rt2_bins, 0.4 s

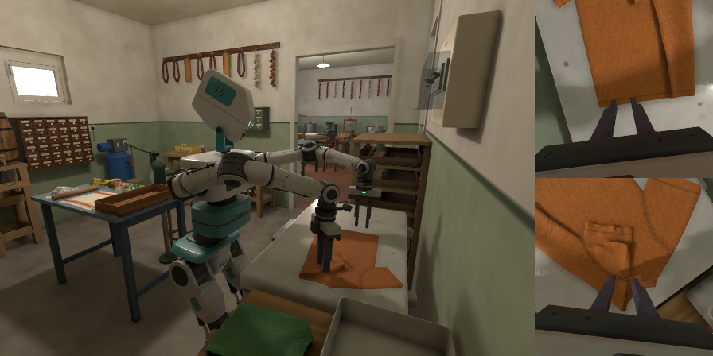R 553 -119 885, 0 0 -100, 66 -75 0, 38. L 620 241 904, 0 0 -100, -100 -4 0, 33. Base. Camera 769 -909 1388, -46 85 -24, 88 48 -1

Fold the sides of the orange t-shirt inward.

0 126 126 117 128 128 126 179 128 128 128 128 128 128 190 128 128 128
